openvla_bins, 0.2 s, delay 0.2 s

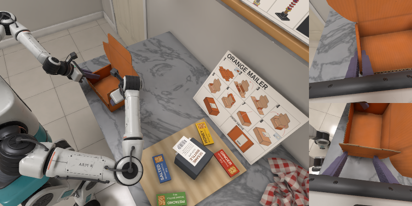R -162 -22 992, -31 18 93, 78 -51 36, 80. L -321 -150 1141, 53 7 84, 62 64 -45, 9. Base. Camera 1694, 0 -57 -82

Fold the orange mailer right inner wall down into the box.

119 116 130 117 135 124 160 128 128 128 128 128 128 1 128 128 128
